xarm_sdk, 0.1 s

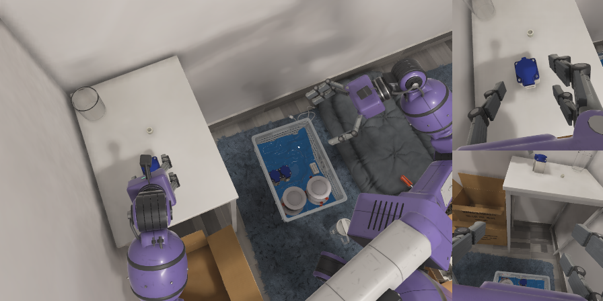R 410 -422 92, 66 56 -50, 63 -78 -4, 128. L 769 -103 113, 41 -43 -80, -72 -70 1, 80. Camera 455 74 1062, 16 -31 -94, -92 -38 -3
right.set_servo_cartesian([410.4, -421.6, 92.0, -175.9, -59.7, 35.5])
right.set_gripper_position(850)
left.set_servo_cartesian([768.7, -102.7, 112.9, 179.2, -36.4, -45.2])
left.set_gripper_position(532)

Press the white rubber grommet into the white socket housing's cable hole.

right.set_servo_cartesian([410.2, -421.6, 92.0, -175.8, -59.7, 35.5])
left.set_servo_cartesian([773.3, -100.7, 112.9, 179.7, -36.2, -44.8])
